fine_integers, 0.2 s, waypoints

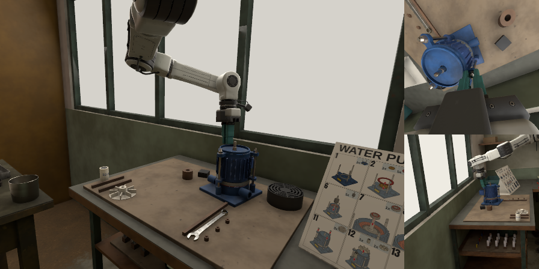R 691 192 186, -7 -15 -99, 8 99 -15, 12. Base. Camera 114 -444 378, 57 80 -20, 82 -58 4
69127,19151,18615,-1308,-30675,2311,1205,0,0,0

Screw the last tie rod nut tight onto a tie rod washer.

69172,19166,18570,-1737,-30709,2455,12,46,2,4
